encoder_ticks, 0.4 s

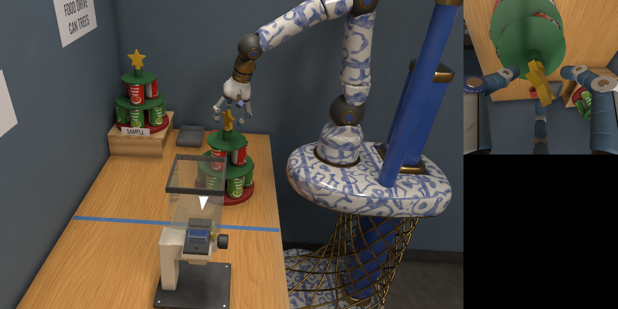R joints 8 0 14 122 -15 48 39, 443 -7 287, 21 -17 -96, 89 -38 26, 64, tips 0 -41 147, 34 20 147, -34 20 147. Torso joints 574. Base. Camera 440 1054 797, -1 -85 -53, -100 -2 5
2140,2053,2210,3434,1875,2590,2493,64,0,-41,147,34,20,147,-34,20,147,574,0,0,2048

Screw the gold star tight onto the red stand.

2156,2084,2197,3387,1933,2635,2424,72,0,-43,147,38,22,147,-39,22,147,574,0,0,2048
